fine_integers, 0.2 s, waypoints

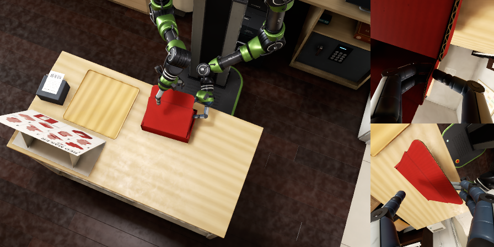R 408 -77 1025, 3 5 -100, -87 49 -1, 109, tips 0 -64 145, 12 63 146, -12 63 147. L 430 38 878, 94 -27 -18, 24 95 -18, 0, tips 0 8 128, 12 -6 129, -12 -9 130. Base. Camera 1019 182 2548, -31 -9 -95, -32 95 1
40752,-7667,102468,-15540,26662,399,10938,0,-6385,14538,1151,6263,14648,-1152,6264,14676,43047,3816,87767,885,17594,-3392,0,0,770,12832,1151,-643,12919,-1151,-943,13021,0,0,0

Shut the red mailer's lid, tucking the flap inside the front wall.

43616,-3046,100720,-19538,25798,1502,10981,0,-6360,14587,1152,6293,14641,-1152,6294,14670,43062,3838,87729,893,17574,-3416,0,0,312,12691,1152,-28,12488,-1151,-258,12549,14,-10,-1
